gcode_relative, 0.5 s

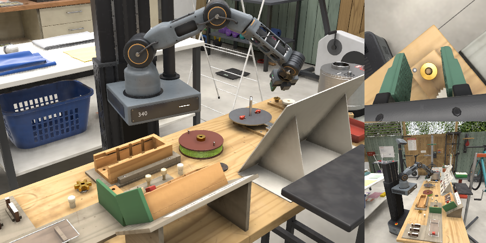R 215 538 73, -67 22 -71, 30 95 1, 38. Base. Camera 1476 -488 630, -83 38 -41, 43 90 -2

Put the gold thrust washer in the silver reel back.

G91 G1 X-2.2 Y-1.5 Z-28.4
